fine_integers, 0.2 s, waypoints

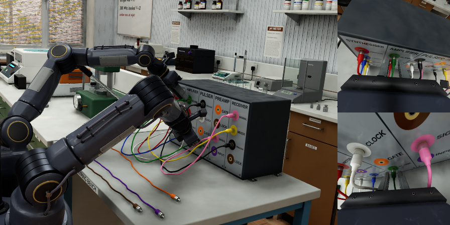R 687 22 68, 70 36 -61, 1 -87 -50, 25. L 687 126 223, 71 -14 -69, 1 -98 21, 25. Base. Camera -159 -1134 496, 52 83 -22, 85 -52 7
68693,2212,6823,-24448,2620,-10051,2462,68710,12638,22295,27216,1331,11319,2461,0,0,0

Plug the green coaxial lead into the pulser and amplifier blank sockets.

65617,650,9542,-24443,2609,-10034,2462,65835,13461,24018,27450,2102,11411,2461,-5,0,-1
